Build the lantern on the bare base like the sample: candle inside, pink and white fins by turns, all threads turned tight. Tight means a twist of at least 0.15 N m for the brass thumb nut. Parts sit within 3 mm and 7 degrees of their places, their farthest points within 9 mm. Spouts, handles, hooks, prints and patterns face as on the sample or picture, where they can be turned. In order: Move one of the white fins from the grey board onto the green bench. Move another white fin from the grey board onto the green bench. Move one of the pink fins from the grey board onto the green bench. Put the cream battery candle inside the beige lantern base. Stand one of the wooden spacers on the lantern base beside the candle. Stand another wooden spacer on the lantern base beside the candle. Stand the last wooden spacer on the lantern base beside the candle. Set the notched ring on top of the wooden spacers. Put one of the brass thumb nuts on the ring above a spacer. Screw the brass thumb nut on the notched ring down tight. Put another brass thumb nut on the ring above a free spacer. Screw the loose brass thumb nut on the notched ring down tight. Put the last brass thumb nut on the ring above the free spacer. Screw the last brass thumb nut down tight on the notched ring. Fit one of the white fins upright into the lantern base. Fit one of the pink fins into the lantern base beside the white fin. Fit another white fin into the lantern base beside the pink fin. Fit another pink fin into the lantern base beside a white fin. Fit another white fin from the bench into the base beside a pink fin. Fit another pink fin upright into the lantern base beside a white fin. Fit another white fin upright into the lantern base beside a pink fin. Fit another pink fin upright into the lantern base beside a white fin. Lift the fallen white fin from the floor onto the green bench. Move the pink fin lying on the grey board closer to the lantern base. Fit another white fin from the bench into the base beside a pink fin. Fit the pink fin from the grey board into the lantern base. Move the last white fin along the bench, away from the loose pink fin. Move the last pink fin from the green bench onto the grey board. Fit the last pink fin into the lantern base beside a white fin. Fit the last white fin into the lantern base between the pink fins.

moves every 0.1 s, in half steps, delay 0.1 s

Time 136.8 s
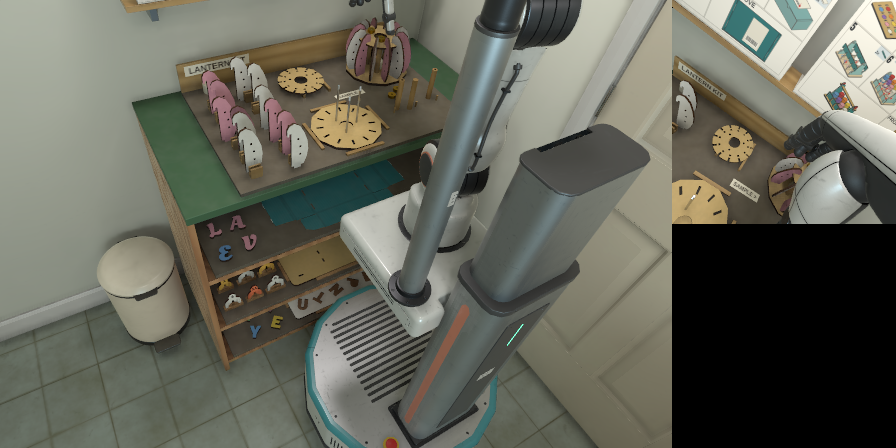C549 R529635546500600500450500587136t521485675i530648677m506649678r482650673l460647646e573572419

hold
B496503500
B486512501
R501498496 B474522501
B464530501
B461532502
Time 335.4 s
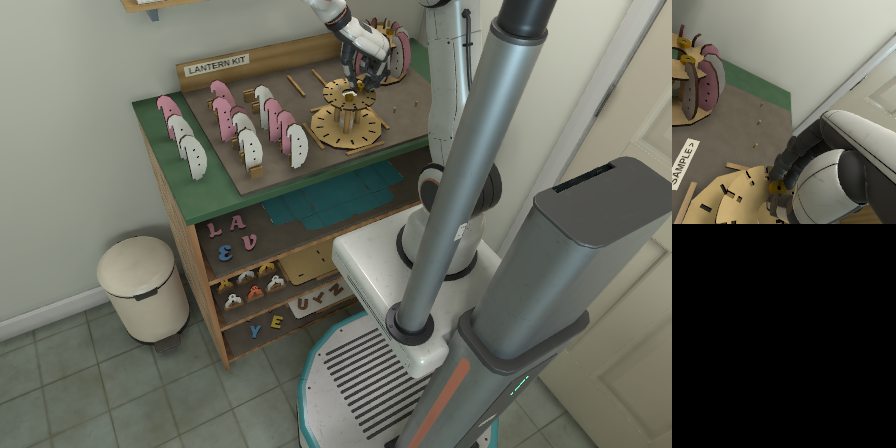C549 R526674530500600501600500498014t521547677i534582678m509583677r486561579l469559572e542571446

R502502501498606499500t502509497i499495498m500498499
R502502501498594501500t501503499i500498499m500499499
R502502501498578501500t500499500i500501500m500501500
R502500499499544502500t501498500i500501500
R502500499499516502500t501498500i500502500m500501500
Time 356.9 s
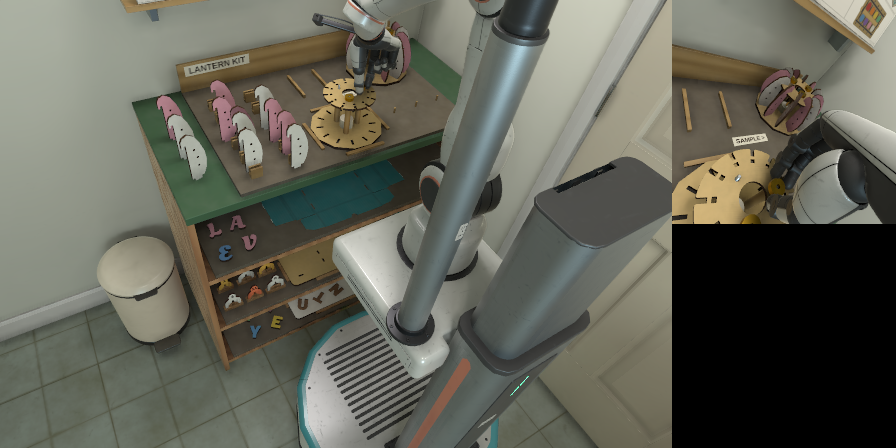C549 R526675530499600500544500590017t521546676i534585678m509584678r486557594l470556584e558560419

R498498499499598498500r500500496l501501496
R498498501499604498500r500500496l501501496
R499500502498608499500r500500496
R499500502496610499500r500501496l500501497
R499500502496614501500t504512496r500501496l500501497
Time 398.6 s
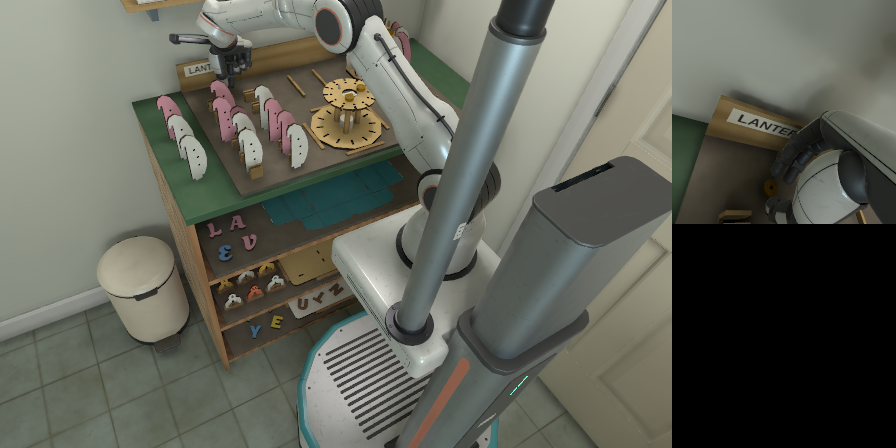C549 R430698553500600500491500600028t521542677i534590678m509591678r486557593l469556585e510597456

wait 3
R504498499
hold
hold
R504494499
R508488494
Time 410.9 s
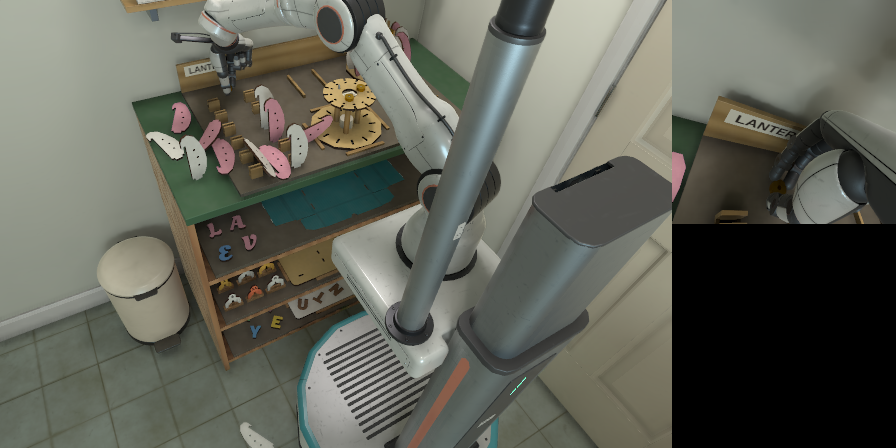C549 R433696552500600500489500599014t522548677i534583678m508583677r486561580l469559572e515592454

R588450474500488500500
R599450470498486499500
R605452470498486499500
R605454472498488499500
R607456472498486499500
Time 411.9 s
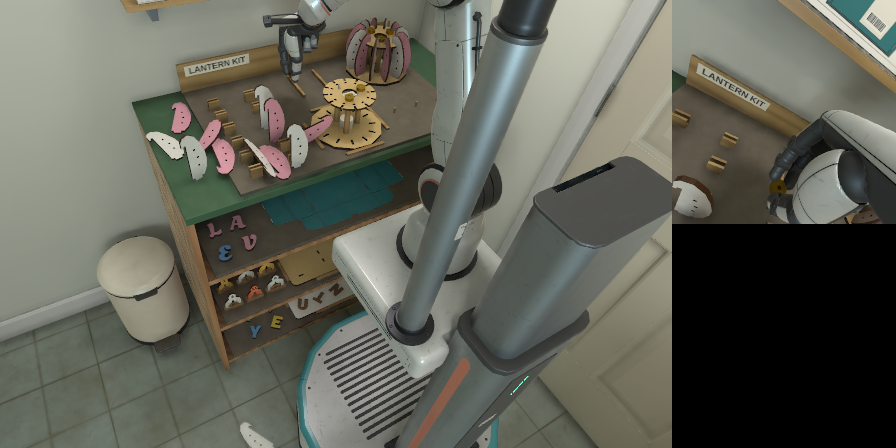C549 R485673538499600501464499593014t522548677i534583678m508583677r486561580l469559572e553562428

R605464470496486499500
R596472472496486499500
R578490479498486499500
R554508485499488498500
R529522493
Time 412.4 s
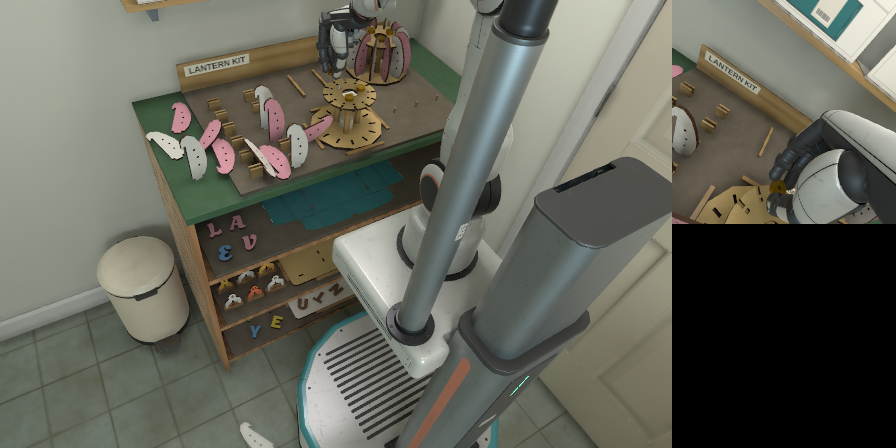C549 R509667531499600500452499588014t522548677i534583678m508583677r486561580l469559572e562559416

R509524496
R502516499
hold
hold
hold
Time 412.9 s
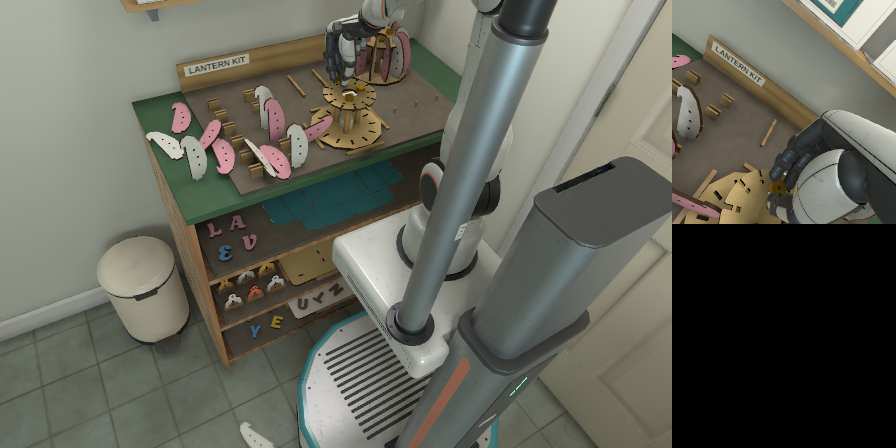C549 R511671530500600500451500587014t522548677i534583678m508583677r486561580l469559572e561559417

hold
hold
R500498500
R498498499
hold
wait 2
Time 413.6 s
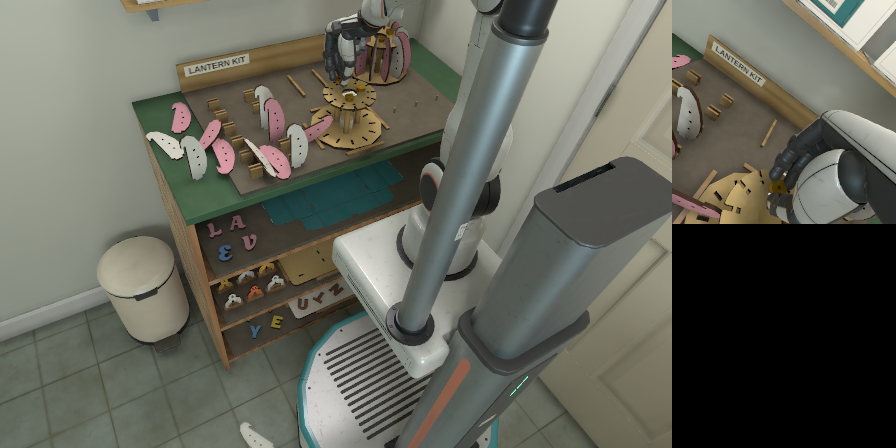C549 R511671531500600500451501587014t522548677i534583678m508583677r486561580l469559572e561559417

R502502499
R502506499
R502508499
R502508499
R501508498
R501508498
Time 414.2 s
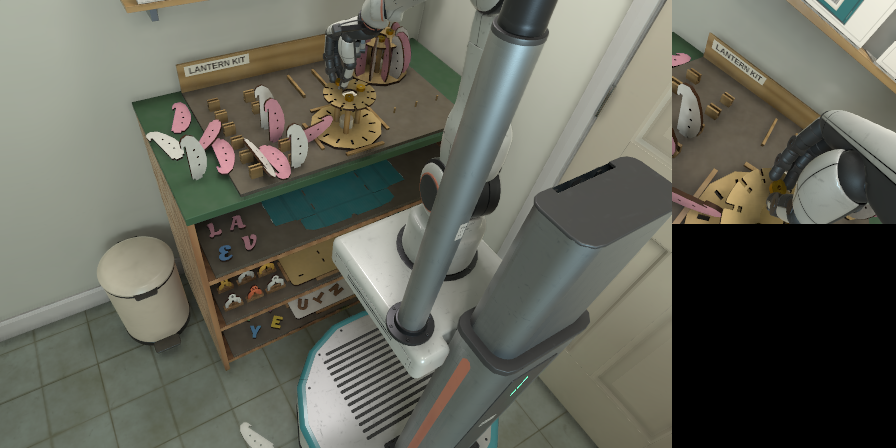C549 R511673531500600499451501587014t522548677i534583678m508583677r486561580l469559572e561559418

R501508498
R502508501
R502506499
R501498498
hold
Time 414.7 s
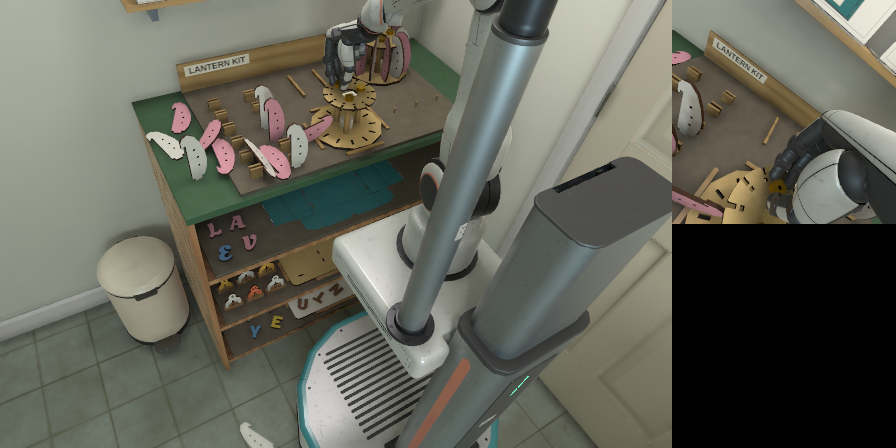C549 R511674531500600500451500587014t522548677i534583678m508583677r486561580l469559572e561559419

hold
hold
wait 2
R504500499500504500500
R506502502499510502500
R504502501500516500500t500511497m501496499
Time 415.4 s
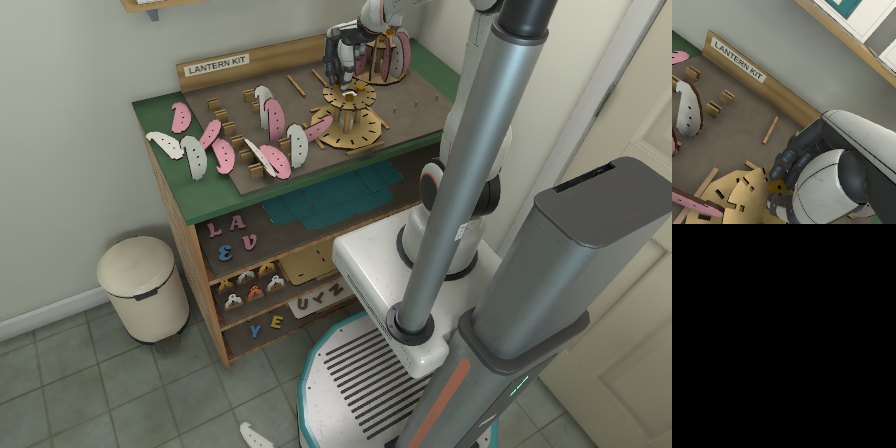C549 R511674531499600499454501589014t522548677i534583678m508583677r486561580l469559572e561559419

R504502499500520500500
R504502499501524498500
R502502499501528498500
R502502499501530498500
R504502499500532500500
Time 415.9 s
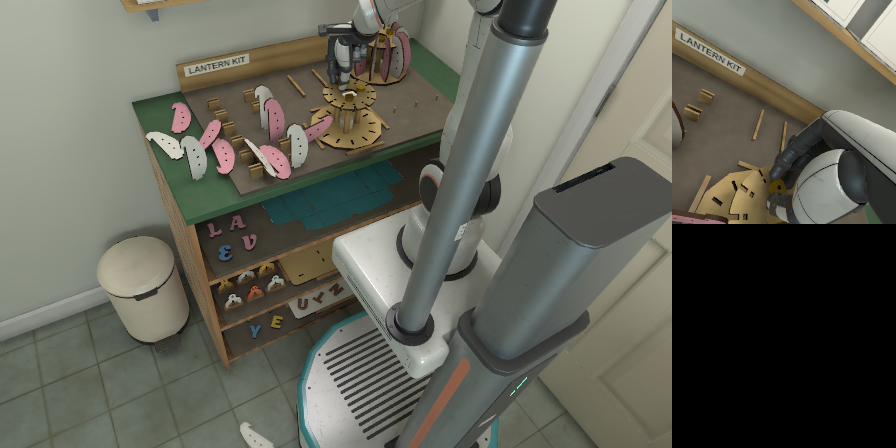C549 R511674531500600499476501597014t522548677i534583678m509583678r486561580l469559572e560559417

R502502499500536500500
R502502499501542498500
R502502499499550498500
R502502499499562498500
R504502499501574498500
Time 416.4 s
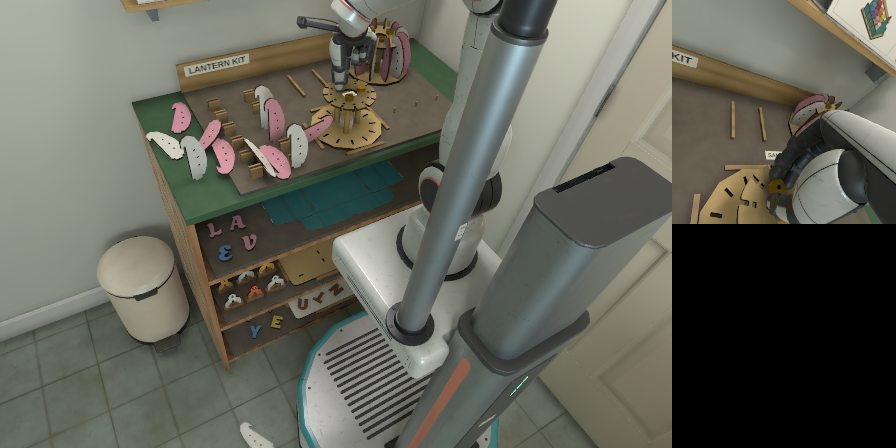C549 R511674531499600499519501598014t522548677i534583678m509583678r486561580l469559572e557560420

R502502499501586498500
R502502501499592498500
R502502501497600497500
R502502501497602497500
R502502501499604498500
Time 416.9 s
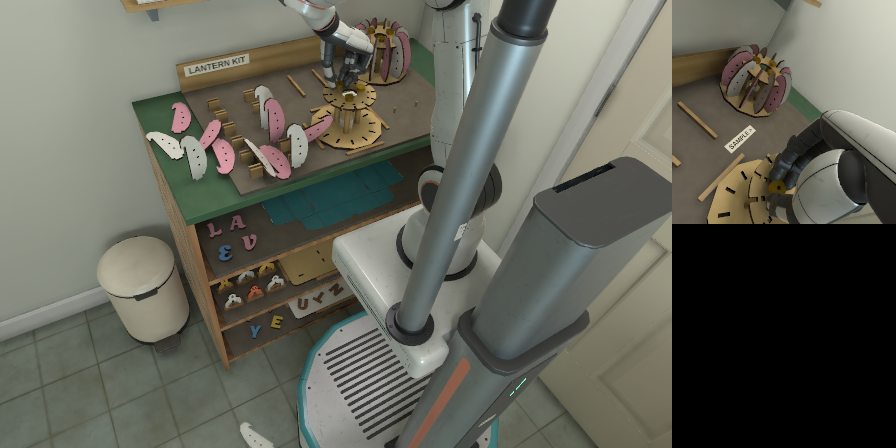C549 R511674531499600500587501549014t522547677i534582678m509582678r486561580l469559572e543566435

R502502501499610498500
R502500501497612497500t500512496i498494498m499498499
R502502501496614499500
R502502501498610501500t500508498i499496499m500498499
R502500499498598501500t500502500i500499500m501499500
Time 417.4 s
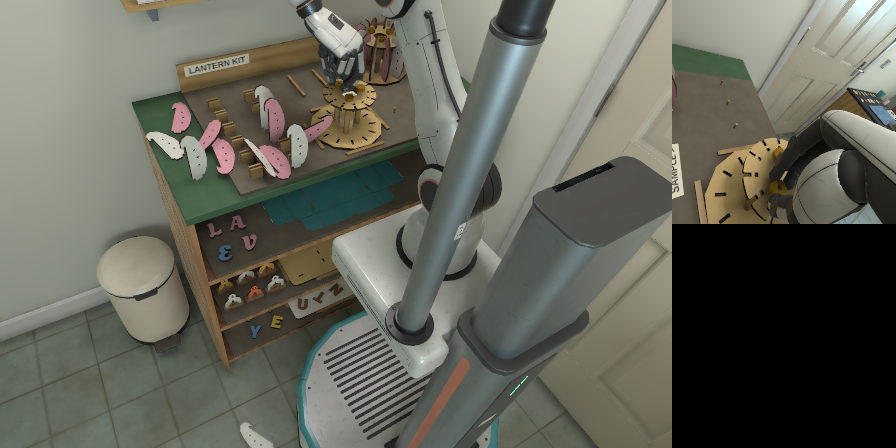C549 R511674531500600501587500450014t521547676i534583678m509583678r486561580l469559572e533582458

R502500499498578501500t501499501i501500500m501500500
R502500501498542501500t501498500i500501500m500501500
Rt501498500i500502500m500502500
Rt501498500i500503500m500502500
R501500498t500496500i500506500m500506500r500499502l500499502
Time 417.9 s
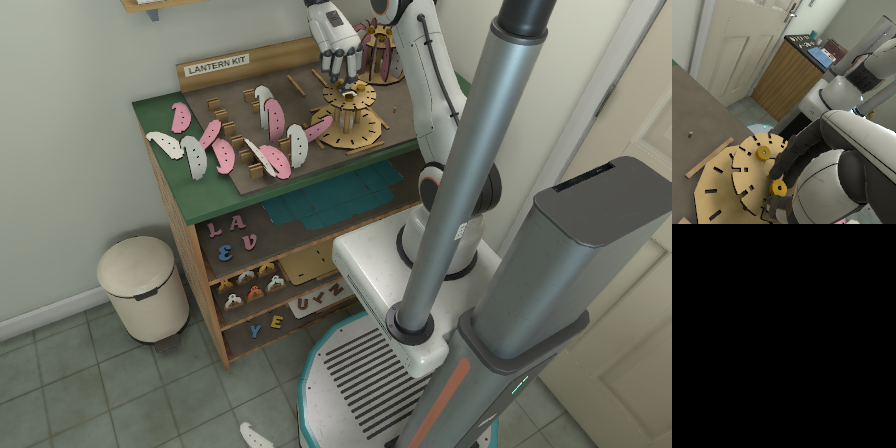C549 R511674531500600499563499423020t521544677i534585678m509586678r486561580l469559572e534588465

Rt500498500r500500505l501496504
Rt500500499i499503500m500503500r500498505l500498506
Rr500495506l501499504
R501496498502486501500t500501500r500497508l501499508
R501494498502468501500l501499506
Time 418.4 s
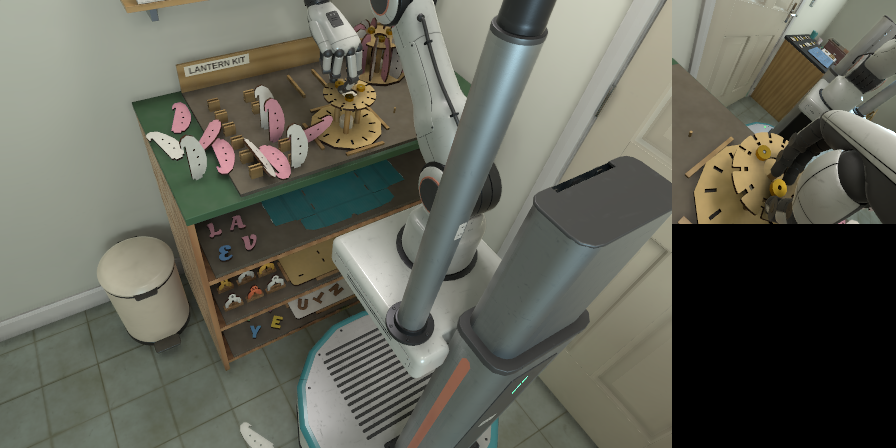C549 R511675531500600500567500425025t521543676i534590678m509590678r486556588l469556579e534587464

R501494496500448500500r500501505l501499505
R503498497500432500500r500500503
R501498496500412500500
R501496496502398499500
R503496497502392499500
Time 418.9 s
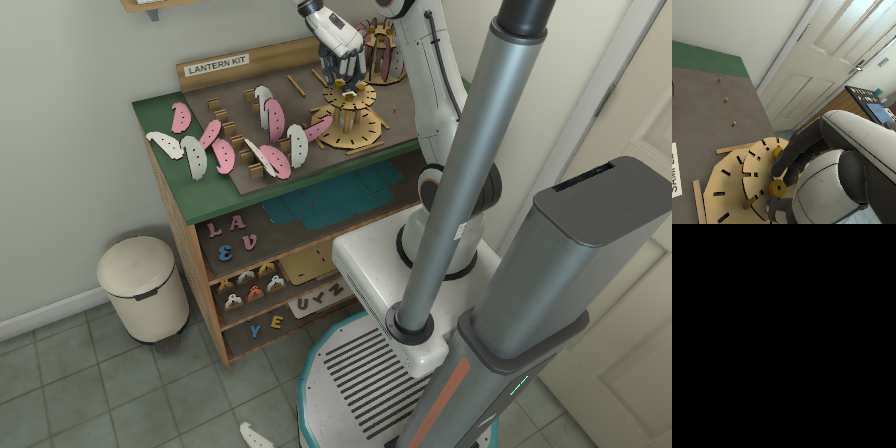C549 R511674531500600499599500486025t521543677i534590678m509590678r486557594l470555584e534576451

R503496497502392501500
R502496499502394501500
R502496499502396501500
R501498496502398501500
R503498497502400501500
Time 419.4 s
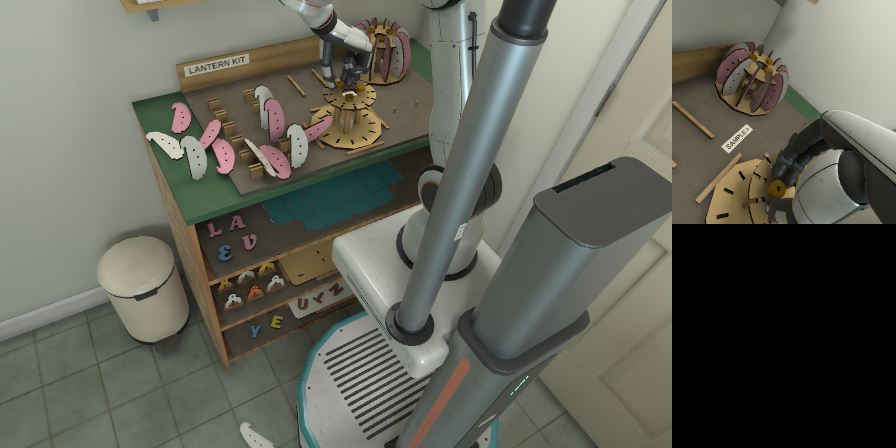C549 R511674531500600499566501575025t521543677i534590678m509590678r486557594l470555584e548563429

R503498497503408503500
R503498497501418502500
R504496499501428502500
R504496501501442502500
R504496501503458503500t500504500i500495500m500496500
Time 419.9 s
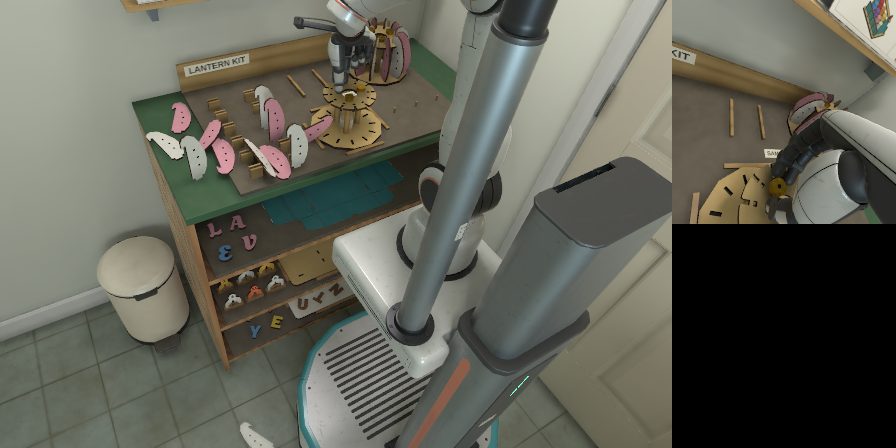C549 R511674530501600499499501600025t521543677i534590678m509590678r486557594l470555584e559559418

R502500499501472502500t500506500i500494500m500494500
R504502499501484502500t500506500i500494500
R502502501499500502500t500506500i500498500m500494500
R502502499499514502500t500503499i500497499m499499499
R502502499499528502500t501507497i499495498m499498498r500501498l500500499
